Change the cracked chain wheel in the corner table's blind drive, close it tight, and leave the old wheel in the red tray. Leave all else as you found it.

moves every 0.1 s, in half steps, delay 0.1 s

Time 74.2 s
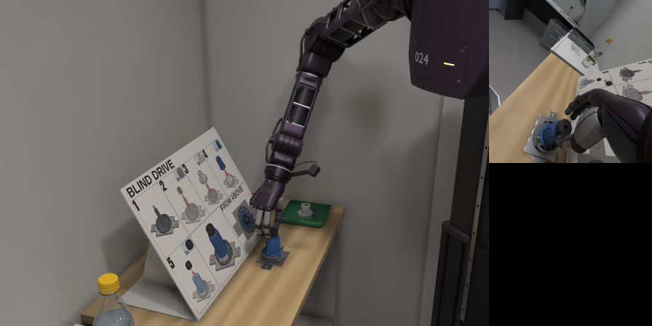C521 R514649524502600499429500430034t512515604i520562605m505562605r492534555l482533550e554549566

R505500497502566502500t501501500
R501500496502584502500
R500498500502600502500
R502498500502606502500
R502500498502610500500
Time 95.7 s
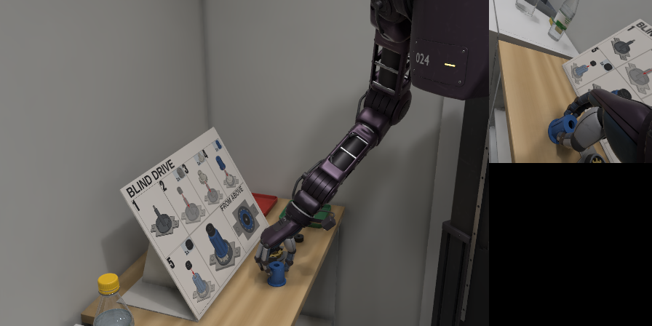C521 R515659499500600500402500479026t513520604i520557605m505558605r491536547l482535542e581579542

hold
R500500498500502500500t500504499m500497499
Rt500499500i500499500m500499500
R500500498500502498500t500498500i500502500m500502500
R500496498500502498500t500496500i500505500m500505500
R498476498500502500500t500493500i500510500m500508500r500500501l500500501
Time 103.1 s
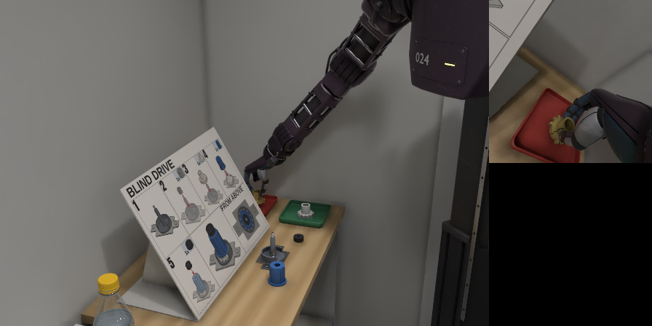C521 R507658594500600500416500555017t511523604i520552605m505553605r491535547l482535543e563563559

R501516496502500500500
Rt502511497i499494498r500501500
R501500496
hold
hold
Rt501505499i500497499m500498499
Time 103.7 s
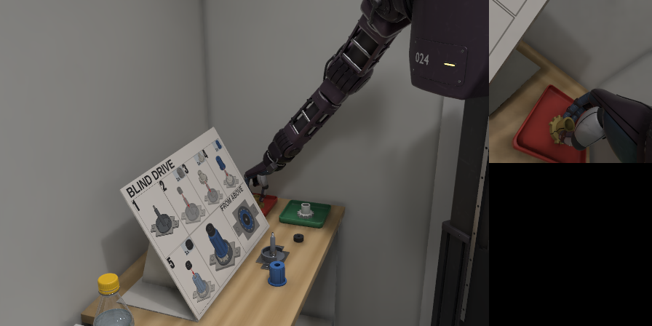C521 R507660594500600500416500555017t512523604i520552605m505553605r492536547l482535543e562565557

R501498496500502500500t499500500i500500501m500499500
Rt500498500i500502500m500502500
R502494498500502500500t500496500i500504500m500504500
R503476496t501490500i500513499m500512500r500500501l500500501
R505458495500502500500t501489500i500514500m500513500r500500503l501497503
R521460485500504500500t501493500i500510500m500509500r500499503l500499503
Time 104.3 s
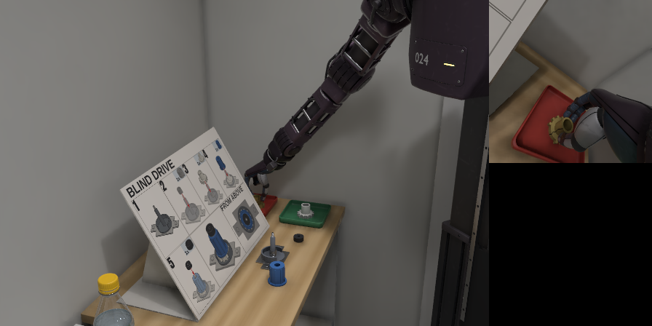C521 R507657594500600500417500556032t512516604i520561605m505561605r492536547l482535543e567562560

R541474477500504500500r500498506l500498505
R567486465500508500500r500499503
R587496456500512500500r500500503l501499503
R595498453500512500500r500500502
R595500453500512500500r500499502l501500502
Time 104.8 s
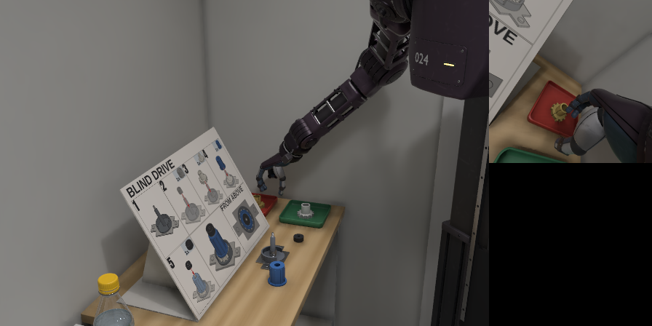C521 R525651585500600500422500563044t512511604i520567605m505567605r492535554l482533549e591562557

R584502458500512500500r500500501e582504461
R567508465500510500500r500500501l500500501
R539518476r500500501
R516526489498502500500
R503518494
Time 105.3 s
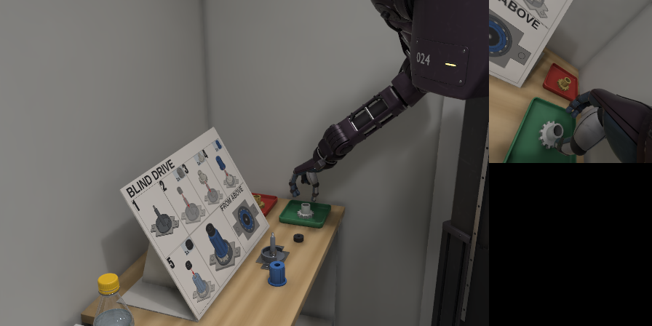C521 R540655578500600500427500568044t512511604i520567605m505567605r492534555l482533550e604564549

R499506496
hold
hold
hold
hold
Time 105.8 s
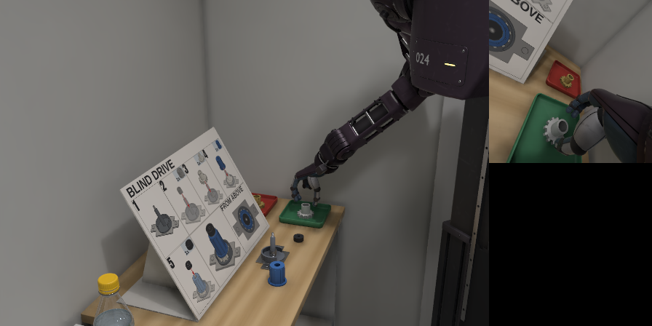C521 R540655578500600500427500568044t512511604i520567605m505567605r492534555l482533550e604565549

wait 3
R498498500
hold
hold
R498500498
hold
Rt500505500i500495500m500495500
R499504496
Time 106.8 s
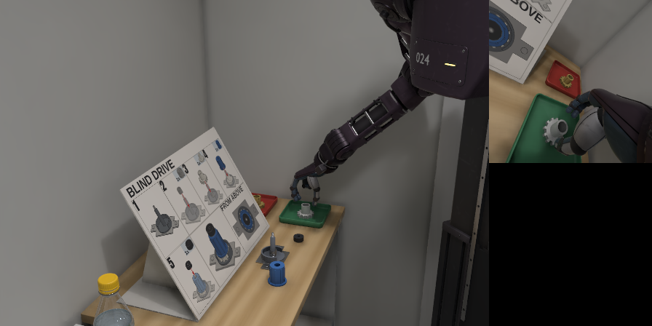C521 R540656578500600500427500568039t512513604i520565606m505565605r492534556l482533550e604565549

R499508494t500505500i500495500m500495500
R499512494t500504500i500494500m500495500
R499514496502498500500t500504500i500494500m500495500
R499514496t500504500i500494500m500495500
R500510498500498500500t500504500i500494500m500495500
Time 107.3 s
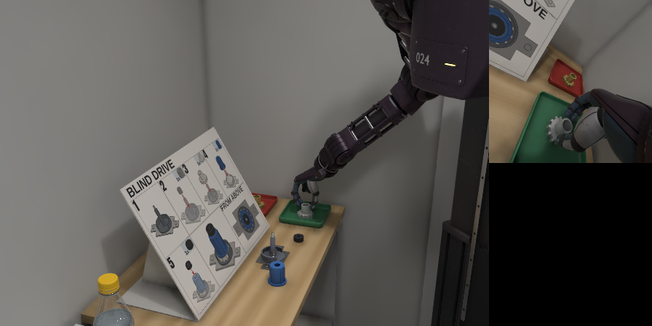C521 R540659577500600500426500567026t513519604i520557606m505558605r492534556l482533550e603567547

R500506498500498502500t500504500i500494500m500495500
R498504498500498500500t500504500i500494500m500495500
R500502498500498500500t500504500i500494500m500495500
R500496498500496500500t500502499i499498499m500499499
R500476498500492500500t501507498i499497498m500498498r500500499l500500499
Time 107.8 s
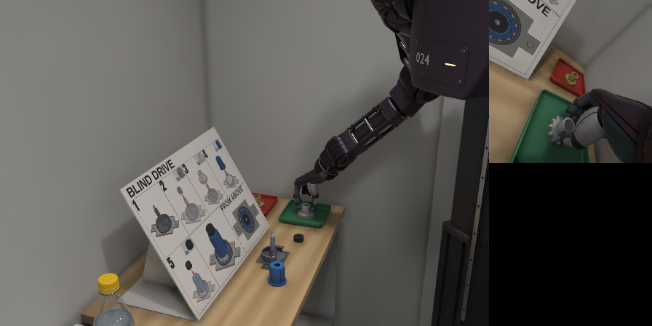C521 R540659577500600500424500565019t512521604i520551606m505553605r492534555l482533550e602567547

R497456495500488500500t501512497i499496498m500497498r500500497l501500498
R494446489502482500500t501513497i499495498m500496498
R488448476500480500500i499494498m500495498l501500498
R478460454500476500500i499493498r500500498l501500498
R467474431500472500500r500500498
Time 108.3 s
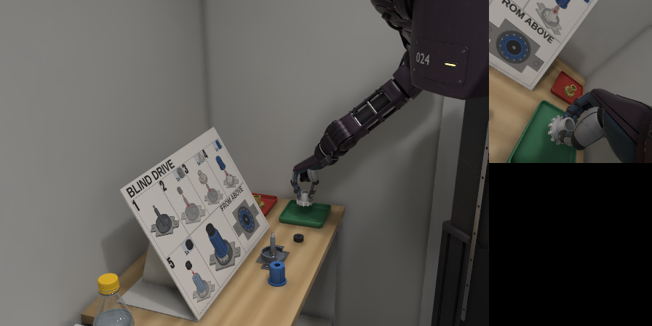C521 R538648572500600500415499552017t513523604i520552605m505553605r492534552l483533547e606557554

R459480418500470500500r500500498l500500498
R456482411500470500500e477496514
R455484407500468500500r500500498l500500498
R455484409500468500500
R455484407498468500500
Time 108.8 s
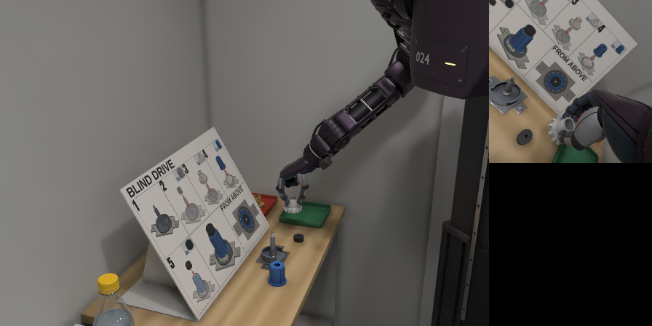C521 R526643549499600501403499525017t513523604i520551605m505553605r492534550l483533545e600558557

R455486409498470500500r500501498l500501499
R456494411500470500500
R460502416500472500500
R467506433500478500500
R479508456498486500500
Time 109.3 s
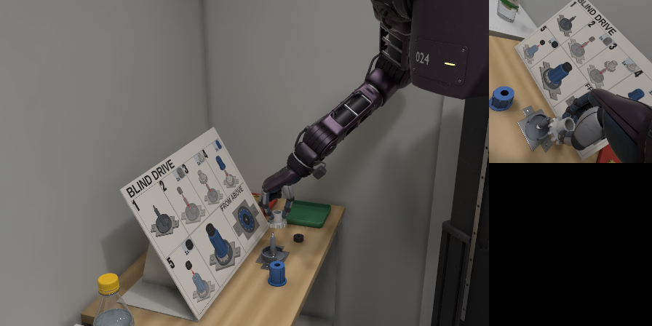C521 R515642526499600501400499499017t513523604i520551605m505553605r492535548l482534544e588563557

R490504478498492500500m500495499r499501499l500501499
hold
R500500498
hold
hold
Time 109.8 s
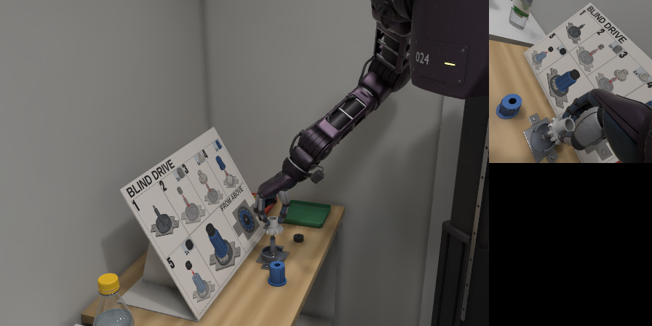C521 R515643525499600500400499497017t513523604i520551605m505553605r491535547l482535543e586564557

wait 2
R499500496502500500500
R499502496
R499516496504500501500
R498530498
R499536496504500501500
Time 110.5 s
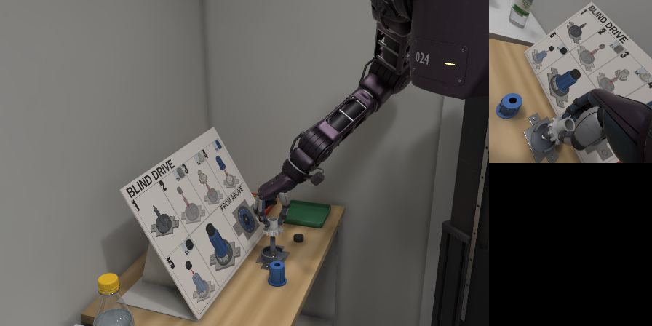C521 R514645525499600502400499497017t513523604i520551605m505553605r491535547l482535543e586566555

R501540496
R501536496
R500528498e493512491
R500514498
hold
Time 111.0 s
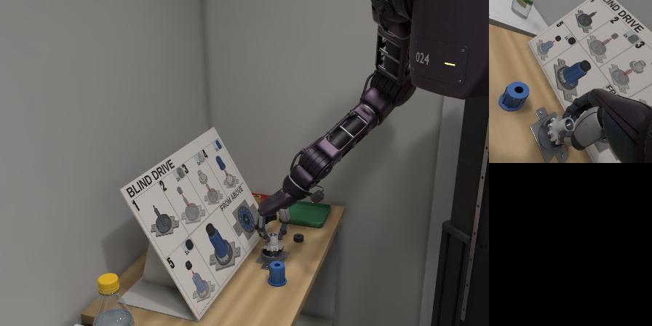C521 R515654525499600503400499497017t513523604i520551605m505553605r491535547l482535543e586571550

hold
hold
hold
R498500498
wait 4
R498500500
R498504500
R500510498t502511497m500494497r500501500l500501500
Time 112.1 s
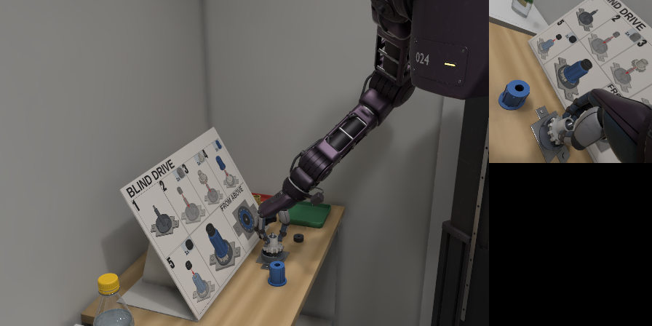C521 R514655525499600503400499497017t513523604i520551605m505553605r491535547l482535543e585571550

R500512498
R500510498
R500510498
R498512498
R498512498
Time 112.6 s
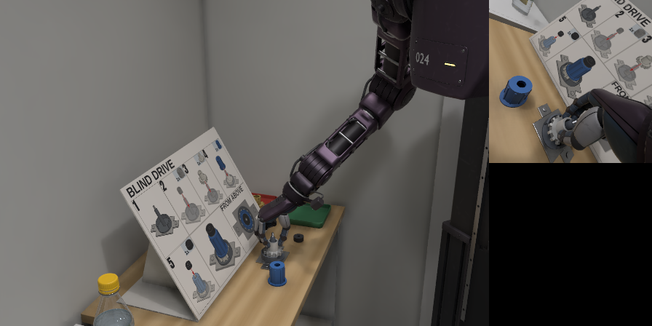C521 R514658525499600503400499497017t514522604i520551605m506552605r491536547l482535543e585573548

R500510498
R500506498
hold
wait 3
Rm499496498
hold
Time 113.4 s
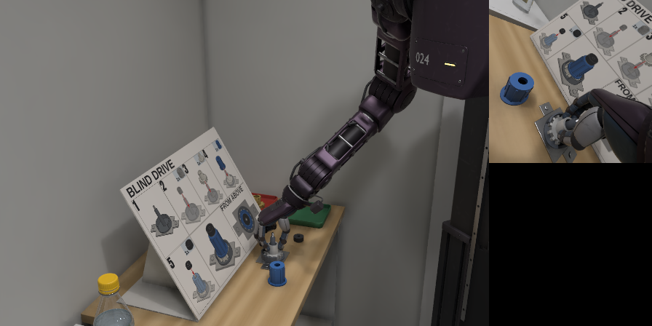C521 R514660525499600503400499497017t514522604i520551605m505552605r491536547l482535543e585574548

hold
R500502498
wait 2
R500500498t500509498i499495499m500497499
R500500498498498500500t500503500i500498500m500499500
Rt500499500i500501500m500501500
R498494498498498500500t500497500i500503500m500503500
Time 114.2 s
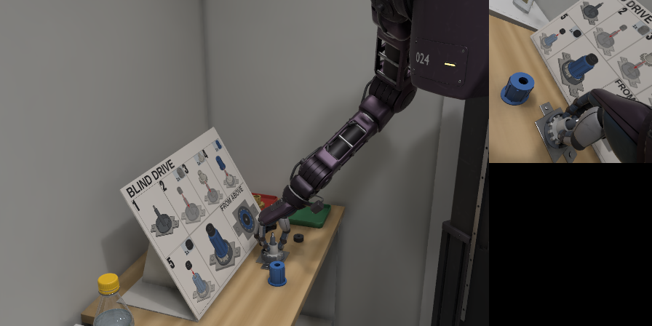C521 R515660525499600502400499496018t513522604i521552606m505553605r491536547l482535543e585573548

R498472498498498500500t500495500i500505500m500505500
R498448498498498500500t500485500i500518499m500515500r500498502l501498502
R501434496t500489500i499515499r500499503l500499502
R500436488t500493500r500498506l500499503
R499460467500494500500i499503500l500499502
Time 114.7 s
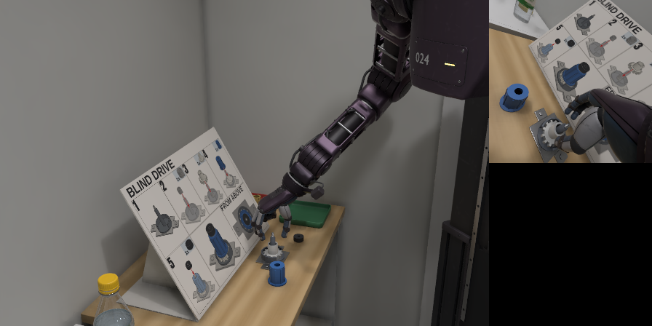C521 R515648524499600501400499495045t513510604i520568605m505567605r491535549l482534545e586566555

R501488445500490500500m501501500r500500502l501498503
R502506419500486500500r500500502l501499503e483526481
R502514403500482500500l501499502e481536468
R503518413500484498500
R503524436500488498500r500500501l500500501
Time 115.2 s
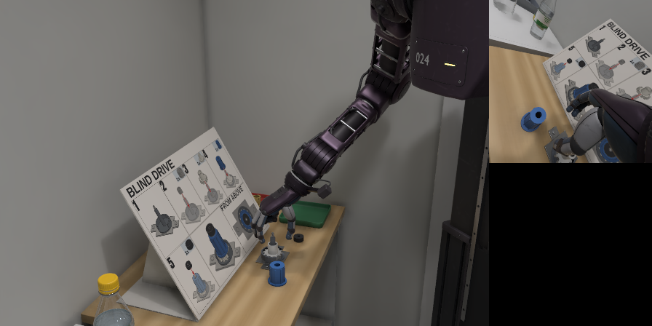C521 R515648504499600501402500482047t513509604i520569605m506569605r492534554l482532549e583573549

R502532464r500500501
R500534486
R498522498l500500501
R500508498
hold
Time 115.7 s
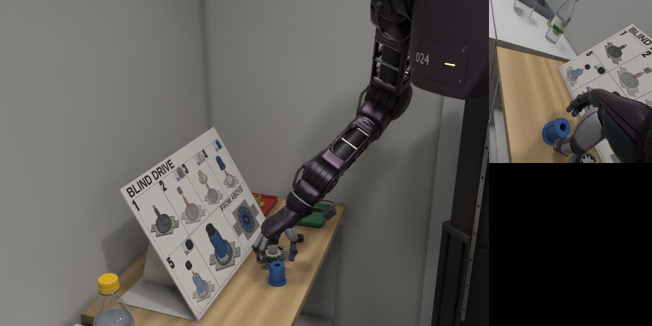C521 R516654500500600500402500479047t513509604i520569605m506569605r492534555l482532550e582577544

hold
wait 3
R498506500t499505500i500495500m500495500
R498512500
R500516500498498500500t500505500i500495500
R500518498t500504500i500495500m500496500
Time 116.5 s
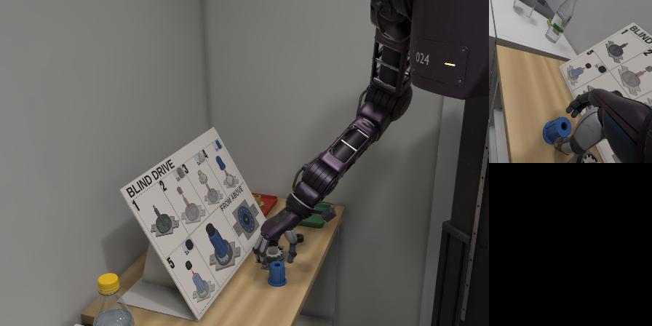C521 R516656500500600500402500479040t512513604i520565605m506565605r492534555l482532550e582578543

R500518498500498500500t500504500i500495500m500496500
R500514498t500504500i500495500m500496500
R500508498500498500500t500504500i500495500m500496500
R498504498500496500500t500504500i500495500m500496500
Rt500499500i500495500m500496500
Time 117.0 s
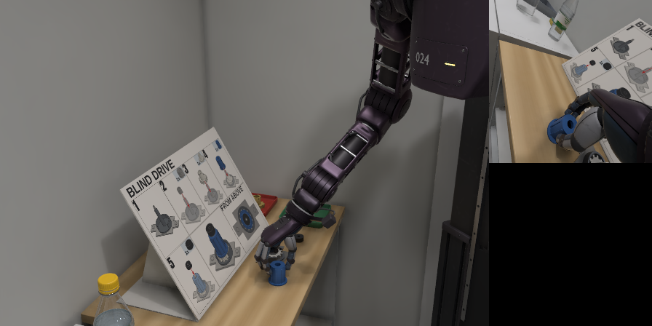C521 R516659500500600499403500477029t513518605i520558605m506560605r492534555l482532550e581578542

R500498500i500495500m500501500
R500478498t500505499i500498499m500499500
R500454500500502500500t501512498i500498499m500497499r500500498l500501498
R499440508500506500500t501515497i499496498m499494498l501500498
R498436522500510500500t501511498r500500497l501500498
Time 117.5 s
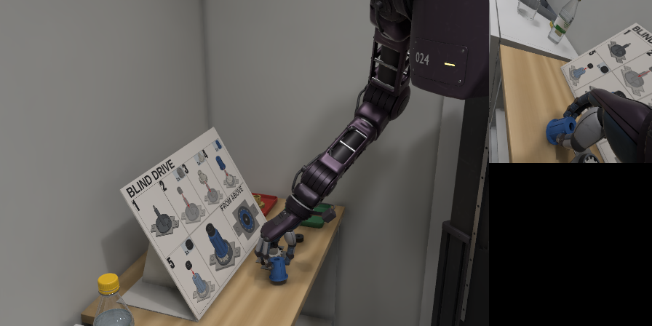C521 R516653500500600500403500477025t513519604i520555605m506559605r492534554l482533549e582575547

R498440546500516500500i499494499m500493498l501501498
R498452569500520500500t500510498r500500498l501500498e515456543
R496472581500520500500r500500498l500500498e511456540
R496488581502516500500t500511498i499496499r500500498l500500498e509460532
R497500564502510500500t500509498m500495498r500500498l500500498e505472521
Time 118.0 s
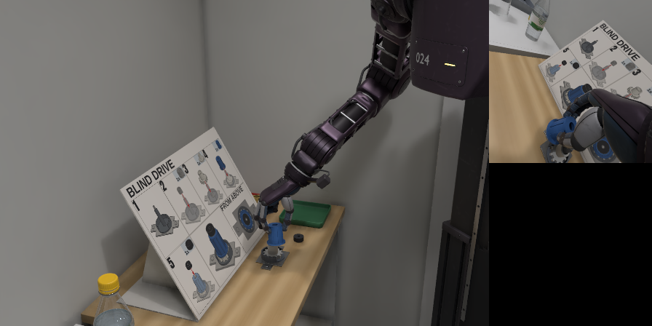C521 R515641517500600499400500493024t513519604i520554605m506558605r492534551l483533546e585564557

R497506542t500507499i500498499r500500498
R499506520500502500500r500501498l500501499
Rl500501499
Rt500508498m500496499
hold
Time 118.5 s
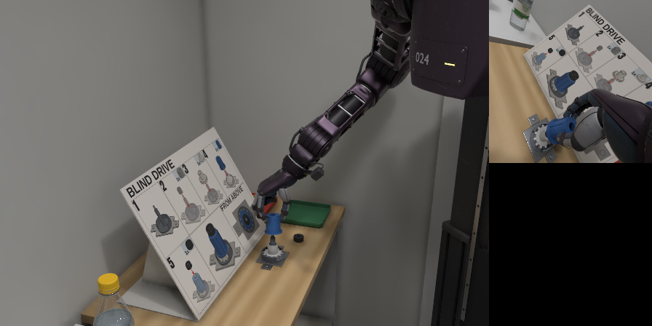C521 R515642525500600499400500496025t512519605i520554605m506558605r492535549l482534544e585562559

hold
Rr500501499l500501499
hold
hold
R499500496508500501500
R497502493513500504500
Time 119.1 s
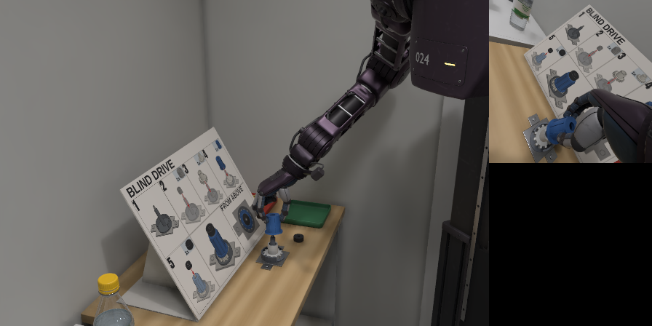C521 R515642525499600502400499496025t512519604i520554605m506559605r492535548l482535543e586563558

R498506489515500505500
R500512490518500503500
R499520492518500503500
R499524492515500505500
R501516492
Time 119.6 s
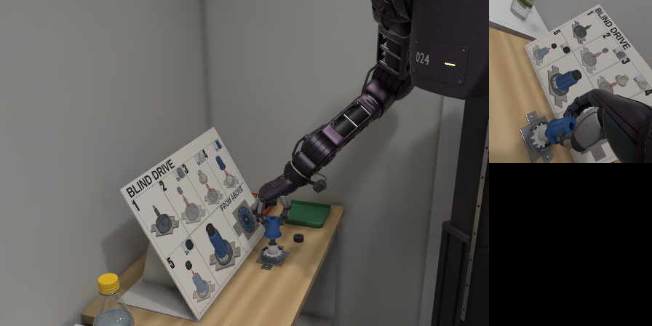C521 R514646524495599516400496496025t512519604i520554605m506559605r492535548l482535543e588570551

R501506496504500501500
hold
hold
hold
R501498496
hold
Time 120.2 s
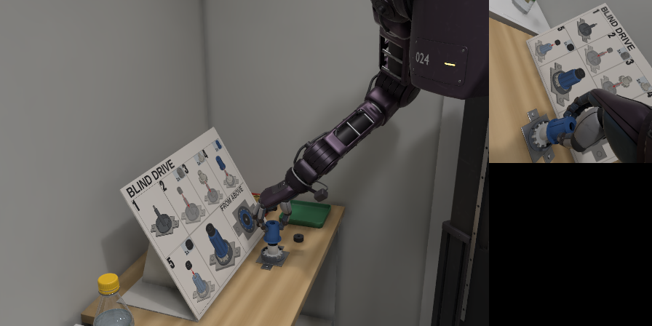C521 R514646524495598518400496496025t512519604i520554605m506559605r492535548l482535543e589571550

R500502498
R500508498
R500510498
R500510498
R498510498
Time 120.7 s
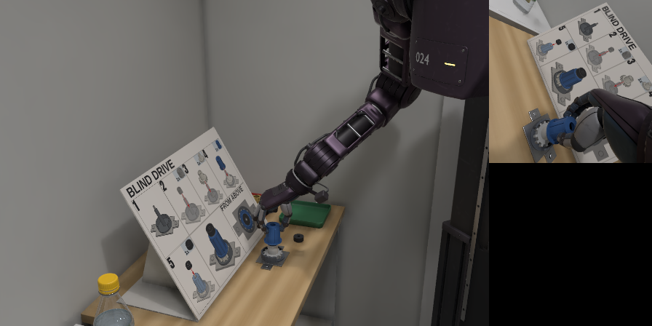C521 R515648524495598518400496496025t512519604i520554605m506559605r492535548l482535543e589572549

R498510498
R498510498
R500510498
R500510498
R500510498
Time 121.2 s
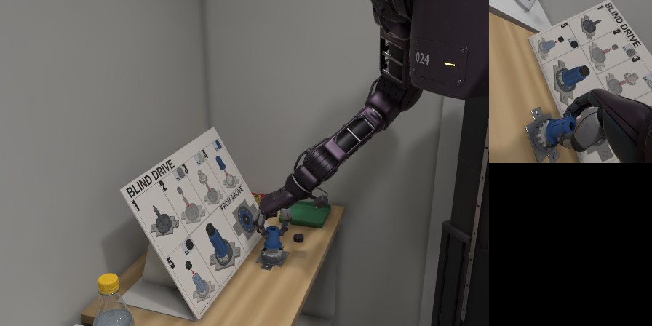C521 R515651523495598518400496496025t512519604i520554605m506559605r492535548l482535543e589573547

R498508498
R498508498
R500510498
R500510498
R498510498t501508499m499495498
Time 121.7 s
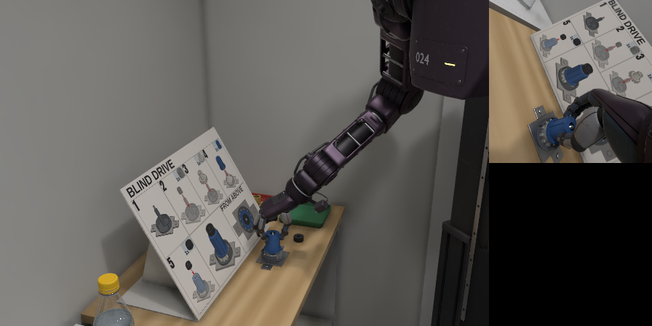C521 R515654524495598518400496496025t512519604i520554605m506559605r492535548l482535543e589575545

R500510498
R500508498
hold
hold
hold
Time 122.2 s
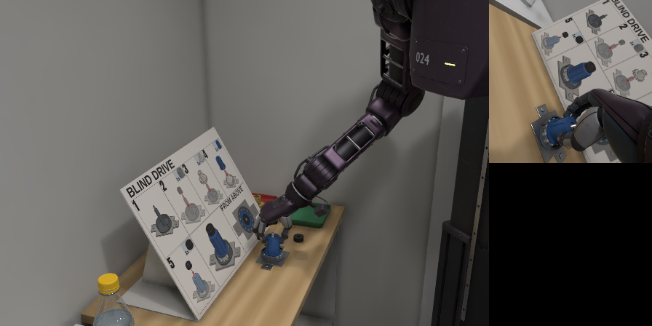C521 R515655524495598518400496496025t513519605i520554605m505559605r492535548l482535543e589575545

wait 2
R500502498492500497500t500504499i500499500m500497499
R498500500487502496500t501500500i500499500m500499500
R498500500485502495500t500498500i500502500m500502500
R498494500485502495500t500496500i500505500m500504500
R500472502485502495500t500493500i500512500m500509500r500500501l500500501
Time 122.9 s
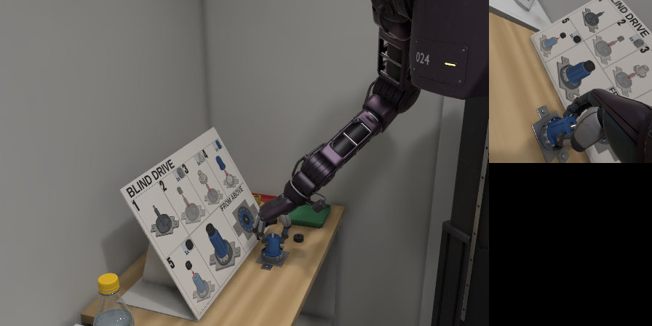C521 R514655523499600507400499497029t513517605i520556605m505561605r492535548l482535543e586573549

R500452502484500497500m500507500r500500503l501498502e488456549
R505452505490500498500t500496500m500504500r500499503l500498504
R512466514496504499500t500499500r500497504l500499503
R529492533500508500500r500498503l500500502
R544514550500512500500r500499503l500501503
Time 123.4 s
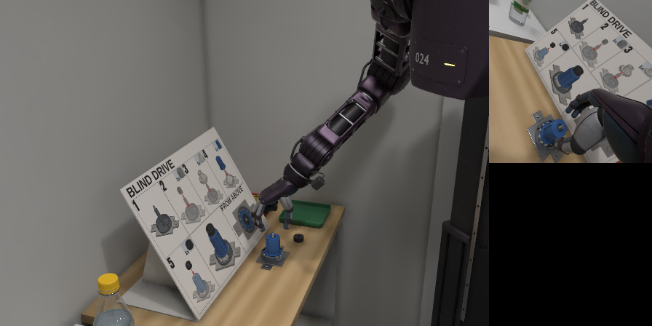C521 R516646526500600499400500499043t512511605i520567605m505567605r492533552l482533546e588564557

R558530565502516500500
R561536569502516500500l500500501
R551538557500514500500r500501502l501499502
R536540541500510500500
R517542519l500500501
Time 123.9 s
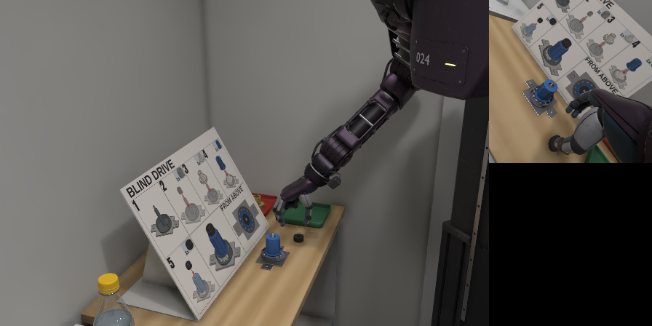C521 R531654542500600499401500512043t512512605i520567605m505567605r492533555l482533549e600564552

R503542505
R498526498
hold
R500500498
hold
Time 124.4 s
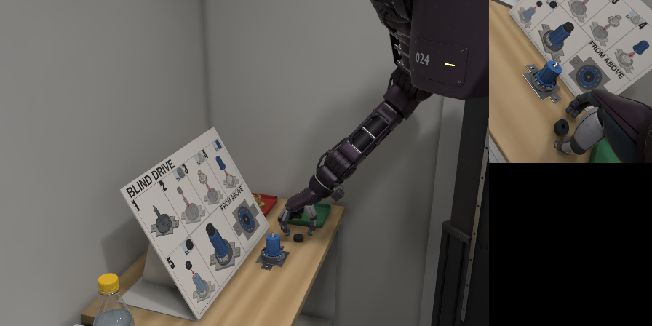C521 R532661544500600499401500513043t512512605i520567605m505567605r492534556l482533550e599568549

hold
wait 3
R498502498t500505500i500495500m500496500
R499506496
R499510496t500505500i500495500m500496500
R498512498t500505500i500496501m501496501
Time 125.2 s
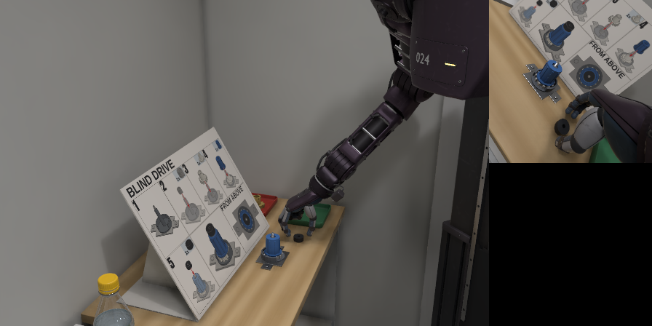C521 R532662544500600500401500513034t513516605i520562605m505563605r492534556l482533550e599569548

R498510498502498500500t500504500i500496501m501496501
R501508496t500504500i500495500m500496500
R500506498500498500500t500504500i500493500m500494500
R498502498500498500500t500505500i500493500m500494500
R498500498500498500500t500505500i500494500m500495500
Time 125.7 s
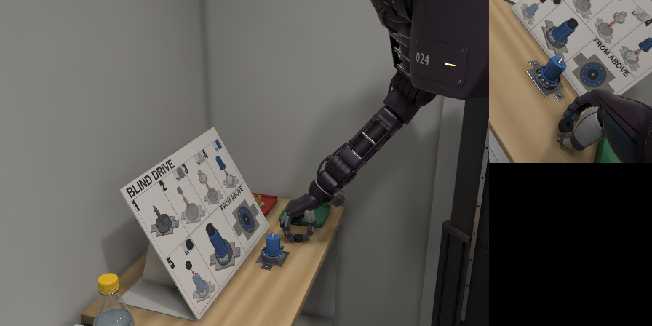C521 R532664544500600500401500512022t513521605i520555606m505556606r492534556l482533550e598570547

R498496498500496500500t500501499i499497499m500499499
R500476498t501506499i499496499m500498499r500500499
R498454498500498500500t501511497i499495498m500496498r500500498l500500498
R491440490500496498500t501514496i499494498m500495498r500500497l501500498
R481436479500492500500i499493498e488454545
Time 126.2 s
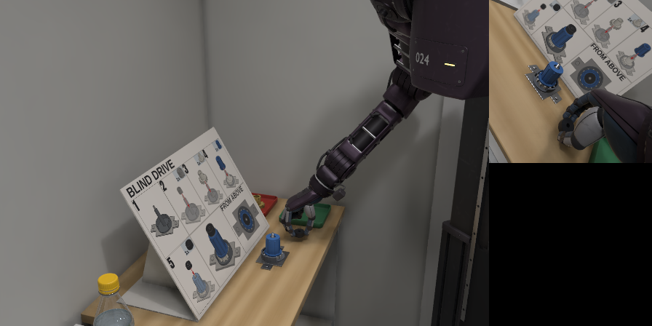C521 R531656543500600500400500509019t512522604i520553606m506555605r492534554l482533549e599564553

R466440460500490500500i499492498m499494498r500500498l501500498
R451452445500488500500r500500498
R442472435500488500500r500500498l500500498
R440488433500490500500
R452500447500492500500t502513497r500500498l500500498
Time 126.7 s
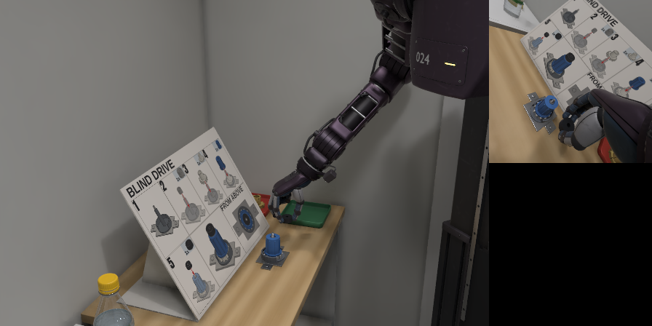C521 R520646531500600500400500500019t512522604i521552606m505555605r492534551l482533546e588562558

R468504464
R485504481
R495502491r499501498l500501498
hold
hold
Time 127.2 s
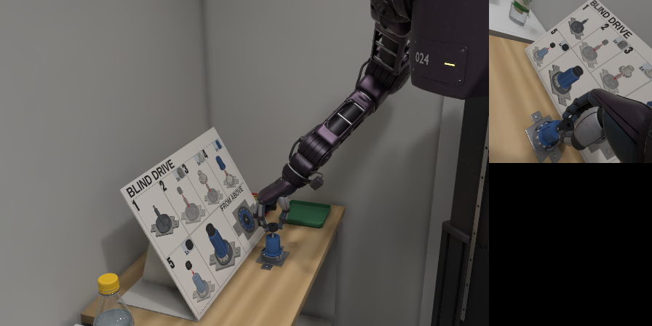C521 R515647525500600500400500497019t512522604i521553606m505555605r492534549l482534544e584565556

hold
Rr500501499l500501499
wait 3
R499500496
R499502496
R499506496
R498508498
